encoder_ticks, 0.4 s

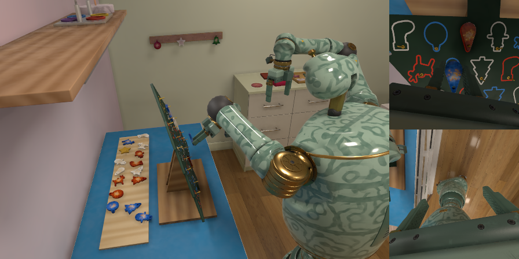R joints 142 39 -97 108 -94 120 -148, 399 -154 400, 1 2 -100, -4 -100 -2, 110. L joints 118 -4 -131 72 122 -117 158, 606 141 202, 35 73 -59, -81 55 21, 34. Torso joints 279. Base. Camera -238 787 862, 69 -53 -49, -63 -78 -4
3658,2492,949,3280,977,3415,359,110,3396,2001,557,2866,3437,722,3846,34,279,0,0,2048

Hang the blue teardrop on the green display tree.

3658,2492,949,3280,977,3415,359,110,3377,2032,553,2856,3392,745,3815,0,279,0,0,2048
